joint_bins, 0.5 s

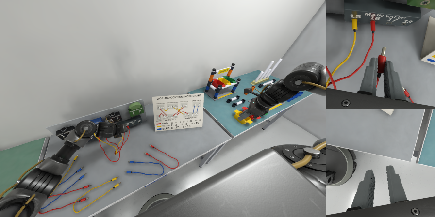R joints 55 102 -60 115 -69 8 78, 329 -583 341, 21 12 -97, 48 -88 0, 20. L joints 45 17 -51 87 -63 -51 110, 604 69 175, 45 -28 -85, -18 -96 22, 12. Torso joints 916. Base. Head -21 46. Camera 125 -30 812, 65 -25 -72, -37 -93 0

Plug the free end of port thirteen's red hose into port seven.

128 128 128 128 128 128 128 47 137 121 128 96 155 121 136 0 128 128 128 128 128 128
